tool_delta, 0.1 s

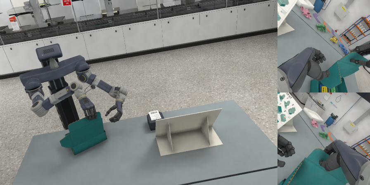R -414 855 1235, 13 97 -20, 56 -24 -80, 6, tips 15 31 124, 21 52 125, 3 52 123, -14 52 121, -29 54 109. L -339 928 1318, -80 31 -51, -59 -25 77, 37, tips 15 -21 124, 21 -72 125, 4 -73 125, -12 -73 122, -27 -75 109. Base. Camera 1932, -7 50 86, 99 14 0

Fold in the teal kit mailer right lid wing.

R500508485500500500534t501481500i500523500m500521502r500518500l502524499 L500500500500500500499t500500500i500500500m500500500r500500500l500500500 B500500500
